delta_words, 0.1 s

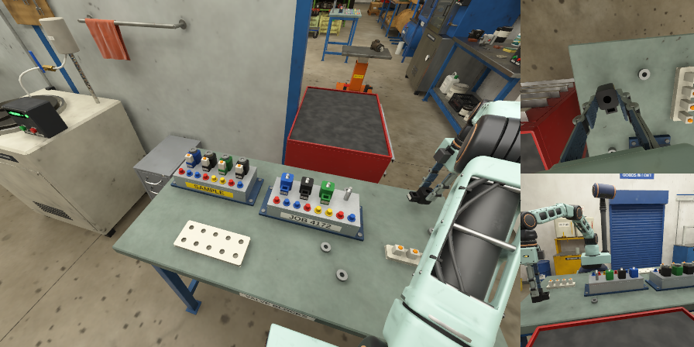R 583 541 482, 0 100 -1, -12 -1 -99, 41. Base. Head 17 44. Camera 640, 0 69 72, 100 0 0

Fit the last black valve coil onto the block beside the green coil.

R left 35 up 39 near 2 ccw 10 close 11 B500500500
